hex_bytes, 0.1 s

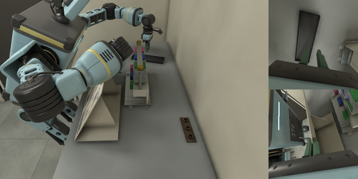R -134 434 725, -41 72 56, 87 49 1, 3. L 94 587 1259, 0 100 0, -30 0 -95, 25. Base. Camera 690, 0 60 80, 100 0 0

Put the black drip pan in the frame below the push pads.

736800766800800800FF6800800800800800800C6A800800800
